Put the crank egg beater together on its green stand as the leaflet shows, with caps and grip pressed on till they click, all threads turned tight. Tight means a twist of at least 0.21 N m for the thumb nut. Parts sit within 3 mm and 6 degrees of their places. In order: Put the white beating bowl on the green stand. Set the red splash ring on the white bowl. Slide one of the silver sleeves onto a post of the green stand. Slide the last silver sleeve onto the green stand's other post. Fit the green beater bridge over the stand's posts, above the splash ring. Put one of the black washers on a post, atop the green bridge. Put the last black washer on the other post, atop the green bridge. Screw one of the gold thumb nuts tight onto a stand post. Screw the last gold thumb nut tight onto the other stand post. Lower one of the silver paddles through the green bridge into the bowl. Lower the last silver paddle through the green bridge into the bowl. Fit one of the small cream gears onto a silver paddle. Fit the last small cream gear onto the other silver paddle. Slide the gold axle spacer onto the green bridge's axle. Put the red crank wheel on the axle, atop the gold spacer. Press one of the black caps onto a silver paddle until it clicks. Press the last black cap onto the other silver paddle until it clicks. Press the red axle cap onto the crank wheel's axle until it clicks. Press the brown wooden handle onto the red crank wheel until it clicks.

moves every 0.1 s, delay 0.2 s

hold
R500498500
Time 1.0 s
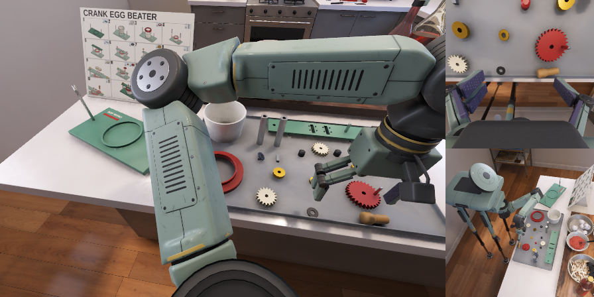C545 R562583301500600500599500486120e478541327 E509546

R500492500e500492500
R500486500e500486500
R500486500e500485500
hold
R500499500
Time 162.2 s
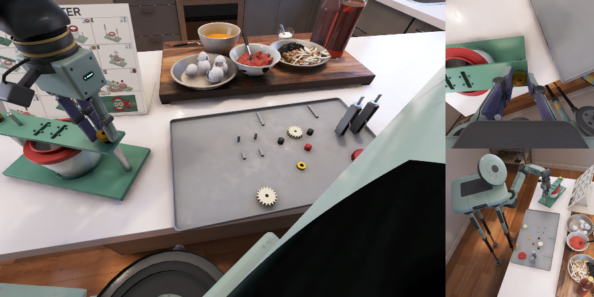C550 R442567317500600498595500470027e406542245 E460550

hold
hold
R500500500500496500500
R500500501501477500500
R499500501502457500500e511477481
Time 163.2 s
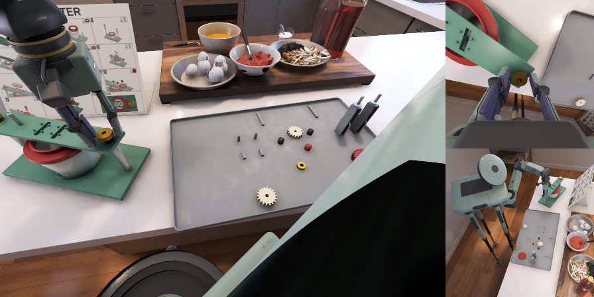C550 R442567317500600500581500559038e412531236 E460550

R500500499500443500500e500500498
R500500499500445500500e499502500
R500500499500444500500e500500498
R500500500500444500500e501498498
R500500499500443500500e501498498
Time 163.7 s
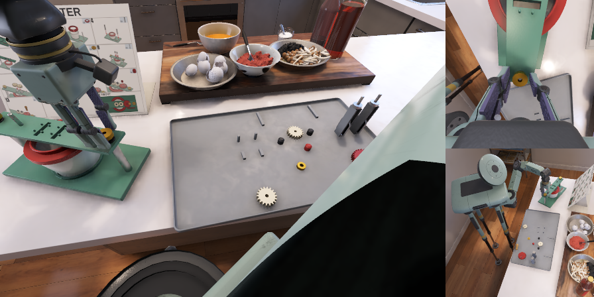C550 R442567317500600500492500600038e412531236 E460550

R501500499500443500500e499502500
R501500500500444500500e499502500
R501500500500443501500e498503502
R500500500500443501500e500500500
R500500500500443500500e500500500
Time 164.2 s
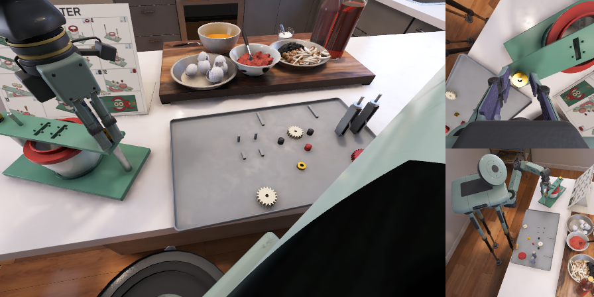C550 R442567317500600500410500544038e412531236 E460550

R500500500500444500500e500500500
R501500500500442500500e499501500
R501500501500442500500e500499500
R501500501500443500500e499501501
R500500500500444500500e501499499
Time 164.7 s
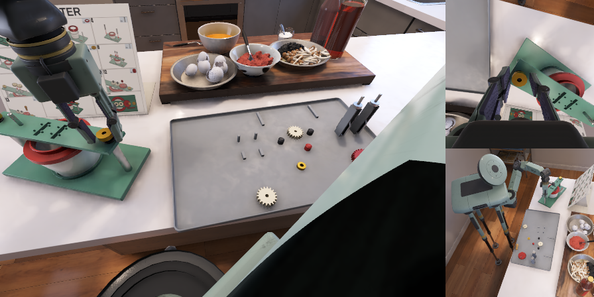C550 R442567317500600500416500445038e412531236 E460550

R500500500500443500500e500501500
R500500500500443500500e500500500
R500500500500445500500e499501501
R499500500500444501500e500499500
R499500500500442501500e505492496
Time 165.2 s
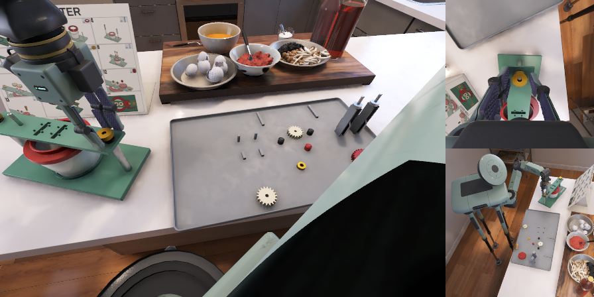C550 R442567317500600500502500400038e412531236 E460550

R500500500500447500500e509488493
R500500500500465500500
R500500500500487500479
hold
R500500500
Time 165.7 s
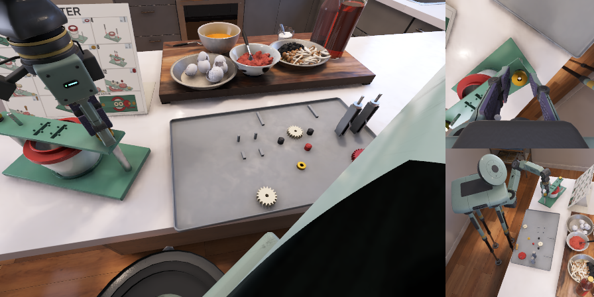C550 R442566317500600500568500427037e415526234 E460550

hold
hold
hold
hold
hold
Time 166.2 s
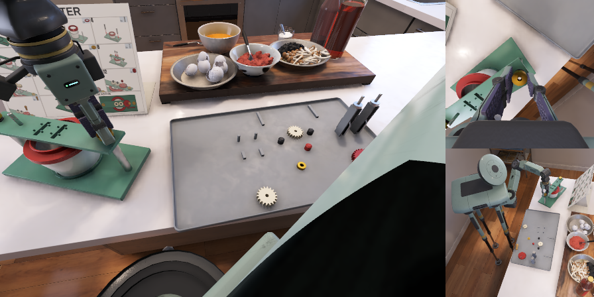C550 R442567317500600500568500427027e415527234 E460550

R500500500500523500500e488516508
R500500500500546500500
R500499500500557499500
R501499500500557499500e487525516
R501499500500556500500e493515510
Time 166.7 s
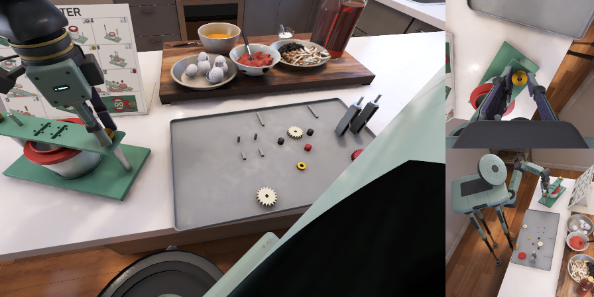C550 R442567317500600500522500402027e409536238 E460550

R501499500500556500500e497506505
R501499500499556500500e499501501
R501499500499556500500e500499500
R501499499500557500500e502497498
R501499499500557500500e501498499
